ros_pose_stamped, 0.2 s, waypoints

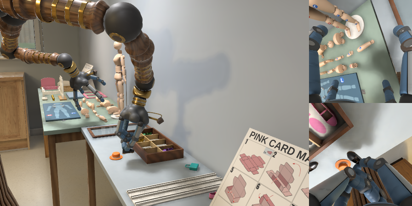R 517 -186 76, -32 -9 -94, -91 -25 33, 0, tips 0 35 114, 10 0 178, 0 -8 138, -10 0 179. L 447 467 180, 52 35 -78, 45 -89 -10, 195, tips 0 110 179, 110 0 179, 0 -110 179, -110 0 179. Base. Camera 278 -1301 500, 30 93 -21, 95 -31 0
right_pose: {position: {x: 0.5171, y: -0.1865, z: 0.0758}, orientation: {x: 0.783, y: -0.599, z: -0.101, w: 0.132}}
right_gripper: {position: 0.0000}
right_thumb: {thumb_x: 0.0000, thumb_y: 0.0349, thumb_z: 0.1142}
right_index: {index_x: 0.0095, index_y: 0.0000, index_z: 0.1784}
right_middle: {middle_x: -0.0003, middle_y: -0.0080, middle_z: 0.1384}
right_ring: {ring_x: -0.0102, ring_y: 0.0001, ring_z: 0.1786}
left_pose: {position: {x: 0.4473, y: 0.4668, z: 0.1803}, orientation: {x: -0.921, y: -0.204, z: -0.308, w: 0.122}}
left_gripper: {position: 0.1954}
left_thumb: {thumb_x: 0.0000, thumb_y: 0.1097, thumb_z: 0.1788}
left_index: {index_x: 0.1098, index_y: 0.0000, index_z: 0.1788}
left_middle: {middle_x: 0.0000, middle_y: -0.1098, middle_z: 0.1788}
left_ring: {ring_x: -0.1098, ring_y: 0.0000, ring_z: 0.1788}
base: {forward: 0.0000, left: 0.0000, turn_left: 0.000}

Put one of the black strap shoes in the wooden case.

right_pose: {position: {x: 0.5255, y: -0.1801, z: 0.0901}, orientation: {x: 0.720, y: -0.678, z: -0.070, w: 0.131}}
right_thumb: {thumb_x: 0.0000, thumb_y: 0.0337, thumb_z: 0.1212}
right_index: {index_x: 0.0037, index_y: 0.0000, index_z: 0.1748}
right_middle: {middle_x: -0.0001, middle_y: -0.0158, middle_z: 0.1278}
right_ring: {ring_x: -0.0041, ring_y: 0.0000, ring_z: 0.1750}
left_pose: {position: {x: 0.4475, y: 0.4670, z: 0.1800}, orientation: {x: -0.921, y: -0.204, z: -0.308, w: 0.123}}
base: {forward: 0.0000, left: -0.0001, turn_left: 0.000}
